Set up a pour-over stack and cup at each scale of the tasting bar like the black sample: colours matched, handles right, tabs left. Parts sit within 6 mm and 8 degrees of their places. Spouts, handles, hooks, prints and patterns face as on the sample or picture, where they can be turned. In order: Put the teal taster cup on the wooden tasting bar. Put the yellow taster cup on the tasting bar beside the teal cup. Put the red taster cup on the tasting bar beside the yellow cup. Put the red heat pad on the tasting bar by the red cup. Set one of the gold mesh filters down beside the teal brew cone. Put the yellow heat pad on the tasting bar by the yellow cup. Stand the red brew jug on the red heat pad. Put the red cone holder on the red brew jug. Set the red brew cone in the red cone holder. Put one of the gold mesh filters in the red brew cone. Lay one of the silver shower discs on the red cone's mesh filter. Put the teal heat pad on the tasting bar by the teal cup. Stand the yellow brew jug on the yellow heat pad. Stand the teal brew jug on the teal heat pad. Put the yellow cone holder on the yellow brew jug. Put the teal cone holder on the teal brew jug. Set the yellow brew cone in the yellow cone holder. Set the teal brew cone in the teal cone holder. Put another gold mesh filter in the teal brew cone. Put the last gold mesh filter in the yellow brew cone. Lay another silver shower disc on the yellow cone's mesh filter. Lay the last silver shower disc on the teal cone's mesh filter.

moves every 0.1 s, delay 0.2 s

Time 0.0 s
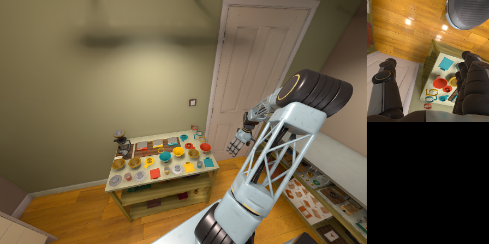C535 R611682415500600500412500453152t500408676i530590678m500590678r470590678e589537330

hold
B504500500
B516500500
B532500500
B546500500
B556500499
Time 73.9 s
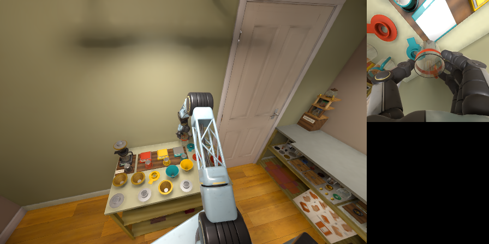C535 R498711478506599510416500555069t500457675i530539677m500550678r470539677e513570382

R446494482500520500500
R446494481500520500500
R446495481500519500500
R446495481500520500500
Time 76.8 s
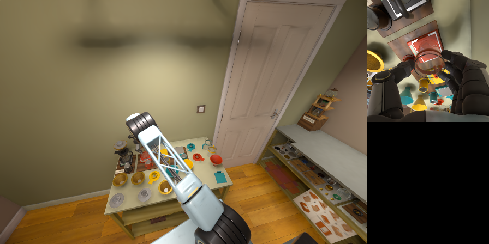C535 R407718446512599498522499598069t500457675i530539677m500550678r470539677e452590363

R501499500
hold
hold
hold
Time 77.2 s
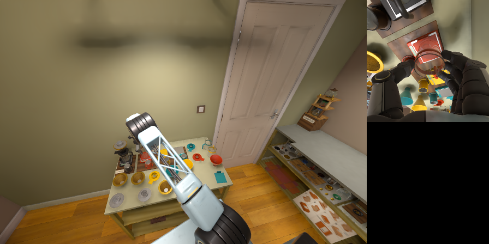C535 R407718446512599499522499598069t500457675i530539677m500550678r470539677e452590363

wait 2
Rt500509499i500497500m500490500r500496500
R500499500t500499500i500499500m500499500r500499500
Ri500501500m500501500r500501500
hold
Rt500500499i500502500m500501500r500501500
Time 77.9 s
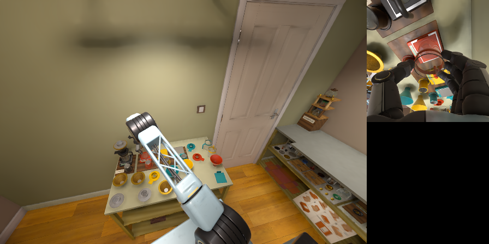C535 R407718446512599499522499598073t500454675i530540678m500551678r470540678e452590363

Rm500501500r500502500
Rt500495500i500506500m500505500r500506500
R500497500t500490500i500511500m500509499r500512500
R500486500t500489501i500512501m500508500r500512501
R503474500t500493501m500504500
R518471500500497500500i500504500r500503500
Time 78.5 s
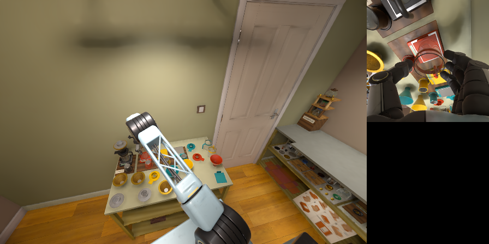C535 R407716446512599499522499598088t500447675i530550678m500559678r470551678e453589362

R535478500500493500500m500498500
R545489500500487500500m500497500
R547497500500482501500m500497500
R546503500499480501500m500497500
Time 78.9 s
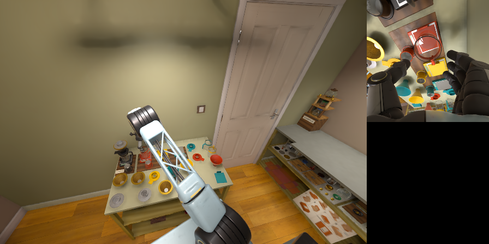C535 R418707446511599500512498599091t500444676i530554678m500559678r470554678e459577361

R547504501499480501500m500497500
R546505500500480501500m500497500
R546506500500480501500
R545506500499481501500
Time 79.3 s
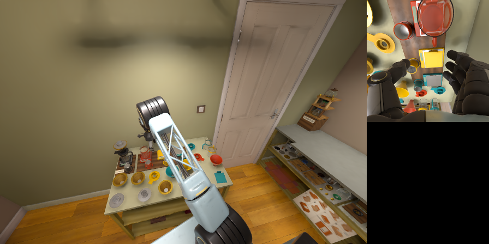C535 R437709446509600503483499599088t500444676i530554678m500555678r470554678e471568363

R546507501499481501500
R547507501499480501500
R546507500500480501500
R546506501500480501500
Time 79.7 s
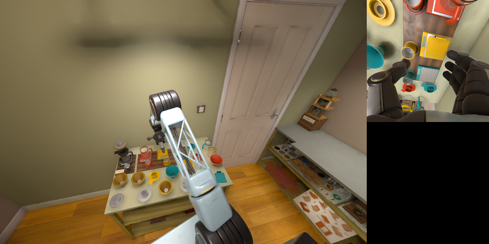C535 R455712446507600504456499590087t500444676i530554678m500554678r470554678e484562367

R546507500499480500500
R546507500499480500500
R546507500499481501500
R546507500499481501500
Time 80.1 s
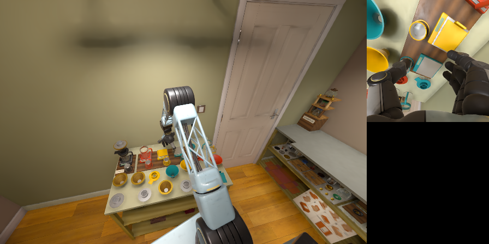C535 R474715446505600505433499574087t500444676i530554678m500554678r470554678e499559371

R546507501498480500500
R545508501498480500500
R545508500499480501500
R546508500499480501500
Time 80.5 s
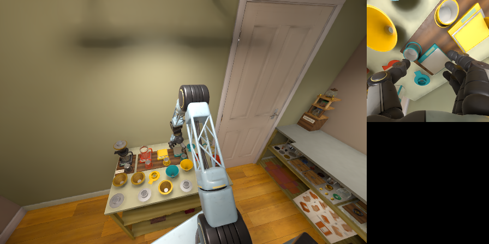C535 R492718447502600504415500552087t500444676i530554678m500554678r470554678e515559375

R546509500499480500500
R545511501499481500500
R544512501499481500500
R544513501499480500500
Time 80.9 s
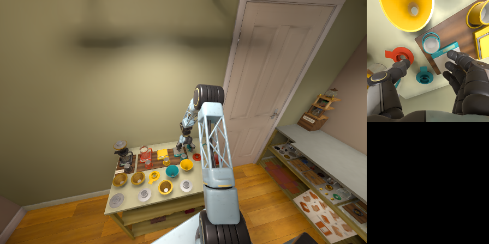C535 R511722447501600503403500526087t500444676i530554678m500554678r470554678e532560378

R543517500498480500500
R538521501498481500500
R534524501499482500500
R523524500500485500500
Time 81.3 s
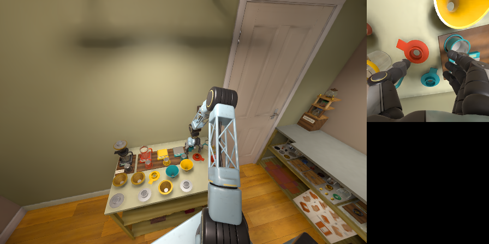C535 R528728447500600501400500498087t500444676i530554678m500554678r470554678e548566380

R512520499500489500500
R503511500
R501504500
hold
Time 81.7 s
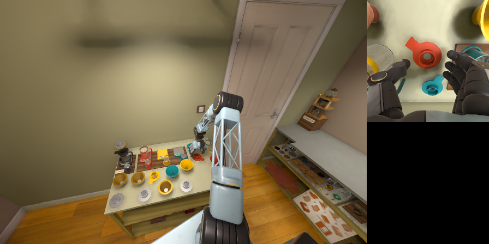C535 R534736447500600500402500482087t500444676i530554678m500554678r470554678e554572383

hold
hold
Rt500503500i500496500m500497500r500496500
Rt500507500i500493500m500493500r500493500
Rt500510500i500490500m500490500r500490500
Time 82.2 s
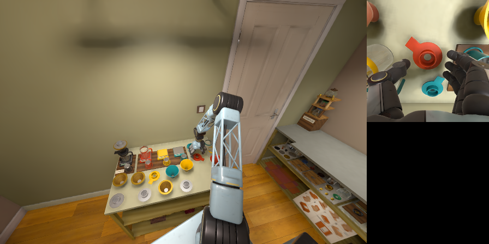C535 R534736447500600500402500482086t500444676i530553678m500554678r470553678e554572383

Rt500510500i500495500m500490500r500495500
Rt500505500i500495500m500495500r500495500
Rt500504500i500496500m500496500r500496500
Rt500505499
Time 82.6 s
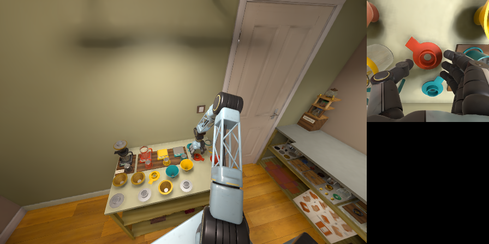C535 R534736447500600500402500482067t500453676i530545678m500544678r470545678e554572383

Rt500501500i500499500m500499500r500499500
Rt500504500i500498500m500498500r500498500
Rt500500501i500499500m500499500r500499500
Rt500500501
Rt500499500
R501504500
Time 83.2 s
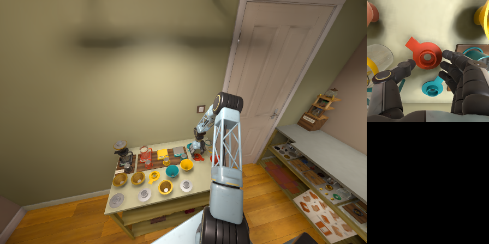C535 R534736447500600500402500482061t500456677i530542678m500541678r470542678e554572383

R503511501
R504516501
R502516500
R500512499
R500505500
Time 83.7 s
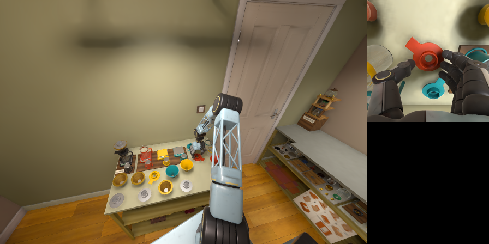C535 R535741447500600500402500482062t500456676i530542678m500541678r470542678e554576385

hold
hold
hold
Rt500502500i500498500m500498500r500498500
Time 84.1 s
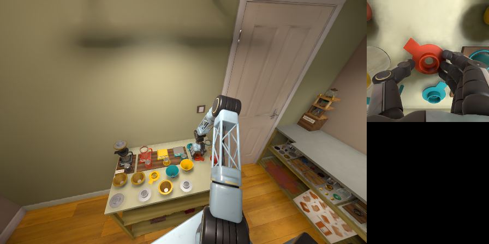C535 R535743448500600500402500482062t500456676i530542678m500541678r470542678e554577386

Rt500506500i500495500m500495500r500495500
Rt500509500i500492500m500491500r500491500
Rt500511500i500490500m500494500r500490500
Rt500506500i500495500m500495500r500495500
Rt500500499i500495500m500499500r500496500
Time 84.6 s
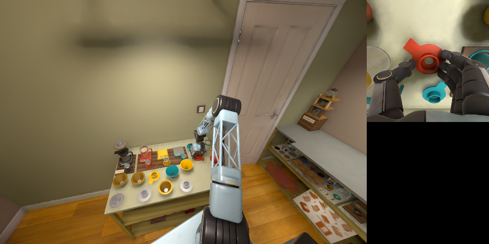C535 R535743447500600500402500482050t500462676i530536678m500535678r470536678e554577386

Rt500507498i500498499m500494499r500498499
Rt500514496i500495499m500491498r500494499
R500498500t500520494i500493498m500488497r500492498
R499490500500505500500m500487497
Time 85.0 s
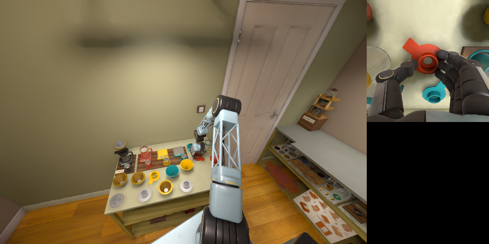C535 R535743447500600500402500482046t500465676i530530678m500535679r470530678e554577386

R497479500500510500500i500494499m500482496r500494499
R492469500500515500500t500512497m500482496r500497499
R486464499500518500500t500510498i500498500m500484497r500499500
R479464500500520500500t500508498m500485497r500501500
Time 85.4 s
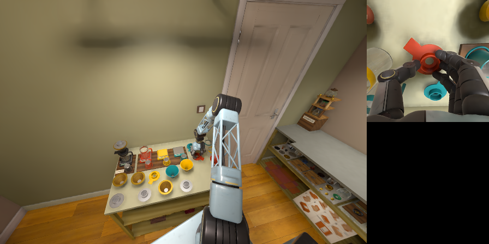C535 R535737448500600500400500491044t500471674i530525676m500539679r470522676e552572383

R473467500499521500500t500507499i500501500m500486498r500503501
R468473499499520500500t500505499m500487498
R466477499499520500500t500504499i500502500m500488498r500503501
R464480500500520500500t500503500i500503501m500489498r500503501
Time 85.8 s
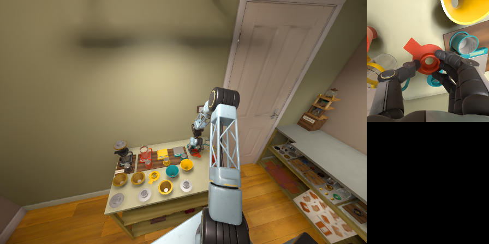C535 R526724448500600500402500520045t500470675i530525677m500538679r470524676e542562378

R462483500500520500500
R461486500500520500500m500488497
R460488499499520500500t500504499m500491498r500501500
R459490499499520500500i500501500r500501500
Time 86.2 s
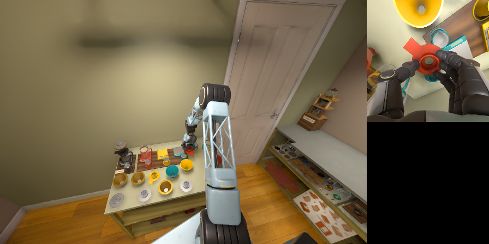C535 R511716447500600500411500546046t500467676i530527677m500537679r470526677e529557375

R459491500500520500500t500504499
R458492500500520500500m500491498
R459493499500520500500t500505498m500490498
R458494499500520500500t500506498i500499500
